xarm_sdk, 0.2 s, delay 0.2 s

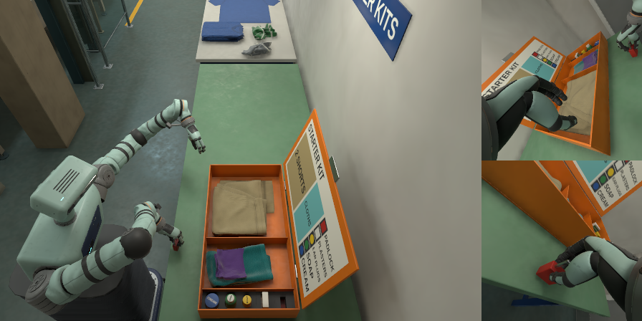R 411 59 50, 3 -10 -99, 95 -31 6, 13, tips 12 25 105, 18 50 106, 3 52 105. L 490 419 242, 16 -20 -97, -62 74 -26, 32, tips 13 -17 104, 18 -62 105, 3 -62 105. Base. Camera 677 -549 1238, 1 67 -74, 100 0 0
right.set_servo_cartesian([410.6, 58.5, 50.4, 176.6, 4.8, 71.6])
right.set_gripper_position(134)
right.move_thumb(11.7, 25.2, 104.9)
right.move_index(17.6, 49.5, 106.0)
right.move_middle(3.4, 51.5, 105.2)
left.set_servo_cartesian([490.2, 418.8, 241.8, -165.1, -0.4, -140.4])
left.set_gripper_position(340)
left.move_thumb(12.9, -17.0, 104.3)
left.move_index(18.1, -61.7, 105.1)
left.move_middle(3.3, -61.9, 105.4)
base.move(0.0, 0.0, 0.0)

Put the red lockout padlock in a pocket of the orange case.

right.set_servo_cartesian([413.8, 56.5, 99.6, 176.6, 4.9, 72.0])
right.set_gripper_position(2)
right.move_thumb(15.3, 48.0, 95.9)
right.move_index(16.7, 33.7, 99.3)
right.move_middle(3.7, 45.5, 102.5)
left.set_servo_cartesian([489.9, 418.7, 242.1, -165.1, -0.4, -140.4])
left.set_gripper_position(341)
left.move_thumb(12.8, -16.8, 104.4)
left.move_middle(3.4, -62.0, 105.1)
base.move(-0.2, 0.0, 0.0)
